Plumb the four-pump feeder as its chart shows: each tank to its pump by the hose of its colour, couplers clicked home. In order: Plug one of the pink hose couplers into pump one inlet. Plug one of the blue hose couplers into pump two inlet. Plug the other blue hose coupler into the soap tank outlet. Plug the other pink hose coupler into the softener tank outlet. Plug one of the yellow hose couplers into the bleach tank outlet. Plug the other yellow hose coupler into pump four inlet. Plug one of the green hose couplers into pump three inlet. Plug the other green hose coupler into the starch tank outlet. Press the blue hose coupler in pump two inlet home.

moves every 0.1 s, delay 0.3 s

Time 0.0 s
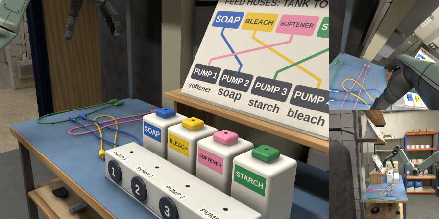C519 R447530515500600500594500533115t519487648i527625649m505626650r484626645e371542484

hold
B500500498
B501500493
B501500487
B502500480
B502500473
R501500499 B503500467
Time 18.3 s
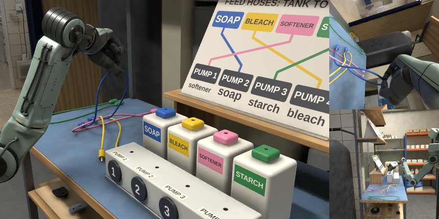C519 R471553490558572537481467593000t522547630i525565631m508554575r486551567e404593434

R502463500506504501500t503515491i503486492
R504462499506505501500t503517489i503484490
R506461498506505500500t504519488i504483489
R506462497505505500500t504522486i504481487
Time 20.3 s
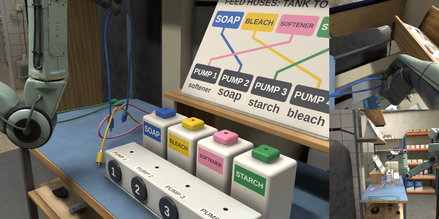C519 R474511491563564543497446584000t522547630i525564631m508554575r486551567e425572436

hold
hold
hold
R497500502
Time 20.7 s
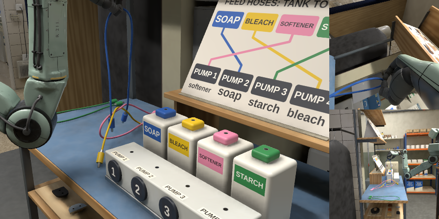C519 R474511491563564543497446584000t522547630i525564631m508554575r486551567e425572436

R494502505500499500500
R488504510499497499500
R483506515499495499500
R477509520498493500500
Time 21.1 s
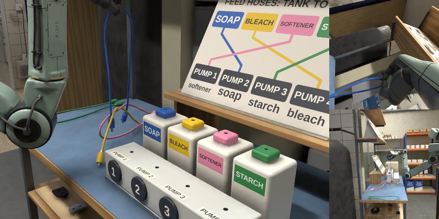C519 R473511491563564544497446584000t522547630i525565631m508554575r486551567e425572436

R472513523498492499500
R471516523498491499500
R472519521498491499500
R474523518498491499500
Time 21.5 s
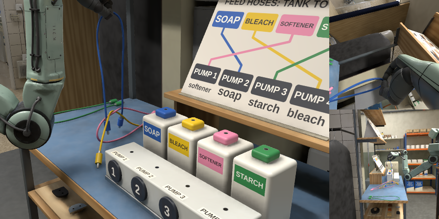C519 R466514498560565547491447585000t522547630i525565631m508554575r486551567e422574440

R476527516498491499500
R476529514498490499500
R477531513498490500500t504520487i504482488r500501499
R478534512497490500500t503516490i503486491m500501499r500501498
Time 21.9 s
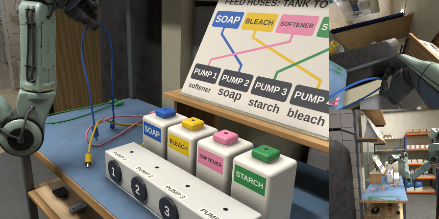C519 R452524508555565553477451584000t522547630i525565631m508554575r486551567e415581446

R478534510497490499500t502512493i502490494
R477534510498490499500r501500500
R478534510498490499500t502513492i502488493m500499501r500500501
R478534509497490499500t502512493i502489494
